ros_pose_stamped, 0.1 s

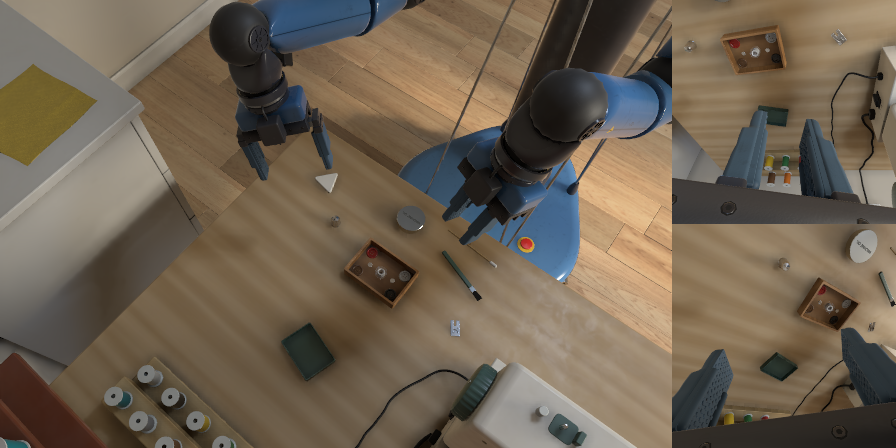R 579 -203 216, 5 33 -94, -65 73 22, 94. L 527 62 255, 33 -16 -93, 36 93 -3, 30. Camera 878 144 916, -33 -30 -90, -63 78 -3
right_pose: {position: {x: 0.5788, y: -0.2031, z: 0.2163}, orientation: {x: -0.335, y: 0.927, z: 0.148, w: 0.082}}
right_gripper: {position: 0.0940}
left_pose: {position: {x: 0.5269, y: 0.0617, z: 0.2554}, orientation: {x: 0.179, y: 0.966, z: -0.051, w: 0.180}}
left_gripper: {position: 0.0303}

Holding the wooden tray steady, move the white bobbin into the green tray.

right_pose: {position: {x: 0.5773, y: -0.1792, z: 0.2335}, orientation: {x: -0.428, y: 0.877, z: 0.182, w: 0.122}}
left_pose: {position: {x: 0.5302, y: 0.0293, z: 0.2785}, orientation: {x: 0.228, y: 0.942, z: -0.069, w: 0.236}}
left_gripper: {position: 0.0305}
